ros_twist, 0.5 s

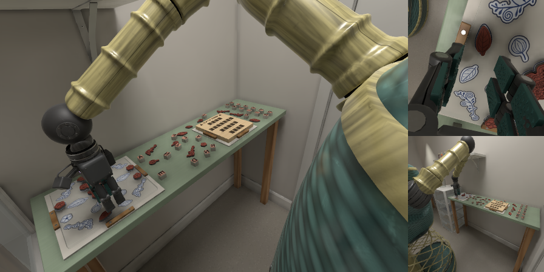R 621 119 67, 0 -4 -100, 100 9 0, 40. Base. Camera 158 164 453, 64 -58 -51, -70 -71 -8

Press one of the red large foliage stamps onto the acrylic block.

twist: {linear: {x: 0.003, y: -0.207, z: 0.016}, angular: {x: 0.02, y: -0.01, z: -0.43}}
gripper: {position: 0.040}
cmd_vel: {linear: {x: 0.000, y: 0.000}, angular: {z: 0.000}}
